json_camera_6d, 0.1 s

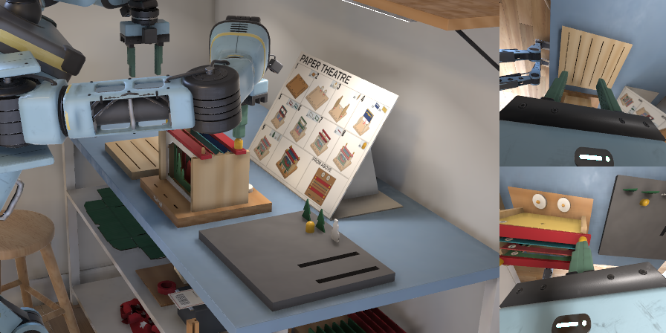R -23 -73 1745, -4 93 36, 72 28 -64, 0. L -257 -235 2045, -4 93 36, 90 -12 41, 55. Base. Camera 1535, 3 -93 -36
{"right": {"position": [-0.023, -0.073, 1.745], "rotation": [0.692, -0.231, 0.684, 0.720, 0.275, -0.637], "gripper": 0.000}, "left": {"position": [-0.257, -0.235, 2.045], "rotation": [-0.431, -0.345, 0.834, 0.902, -0.124, 0.414], "gripper": 0.055}, "base": [0.000, 0.000, 0.000]}

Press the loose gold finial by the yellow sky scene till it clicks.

{"right": {"position": [-0.023, -0.066, 1.748], "rotation": [0.693, -0.231, 0.683, 0.720, 0.275, -0.637], "gripper": 0.000}, "left": {"position": [-0.257, -0.235, 2.045], "rotation": [-0.431, -0.345, 0.834, 0.902, -0.124, 0.414], "gripper": 0.055}, "base": [0.000, 0.000, 0.000]}
